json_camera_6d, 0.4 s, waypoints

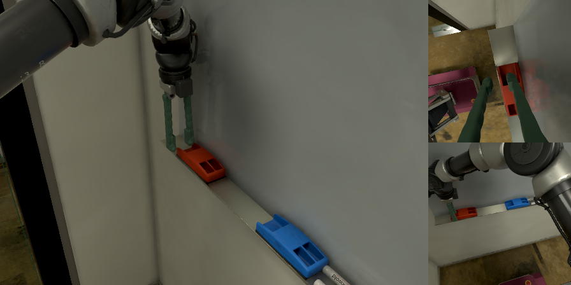R -79 -3 971, 2 84 55, 83 -31 45, 30. Camera 1399, 1 -85 -53
{"arm": {"position": [-0.079, -0.003, 0.971], "rotation": [-0.551, -0.448, 0.704, 0.834, -0.312, 0.454], "gripper": 0.030}}

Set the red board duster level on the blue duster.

{"arm": {"position": [-0.079, 0.015, 0.985], "rotation": [-0.551, -0.449, 0.703, 0.834, -0.316, 0.452], "gripper": 0.030}}
